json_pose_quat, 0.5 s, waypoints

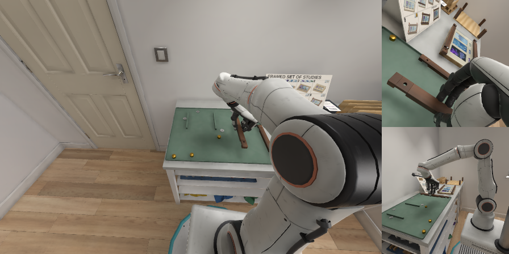R 550 -29 107, 0 0 -100, 11 -99 0, 19, tips 22 46 176, 34 87 178, 9 87 177, -14 60 80, -31 60 73. Base. Camera 21 168 609, 70 10 -71, 15 -99 0
{"arm": {"position": [0.550, -0.029, 0.107], "rotation": [0.002, 0.999, 0.053, -0.002], "gripper": 0.019, "thumb": [0.022, 0.046, 0.176], "index": [0.034, 0.087, 0.178], "middle": [0.009, 0.087, 0.177], "ring": [-0.014, 0.060, 0.080], "little": [-0.031, 0.060, 0.073]}, "base": [0.000, 0.000, 0.000]}

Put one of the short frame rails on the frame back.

{"arm": {"position": [0.546, -0.218, 0.106], "rotation": [0.006, 0.996, 0.085, -0.003], "gripper": 0.005, "thumb": [0.026, 0.083, 0.161], "index": [0.031, 0.068, 0.171], "middle": [0.008, 0.069, 0.169], "ring": [-0.015, 0.061, 0.079]}}
